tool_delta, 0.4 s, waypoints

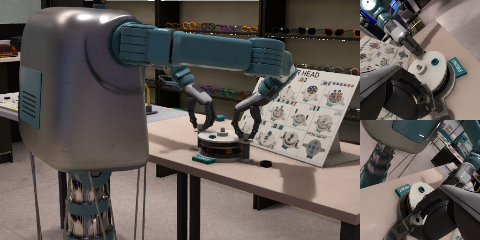R 203 391 1633, 1 100 0, -86 1 51, 19, tips 15 30 124, 24 63 125, 6 64 125. L 67 392 1773, 0 100 1, -89 -1 45, 18, tips 16 -32 124, 23 -65 125, 6 -64 125. Base. Camera 1340, 0 21 98, 100 0 0

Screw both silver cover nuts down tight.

R500500499500500566484t502514496i498491497m500491497 L499498499501500565485t501485495i499506499m500506498 B500500500
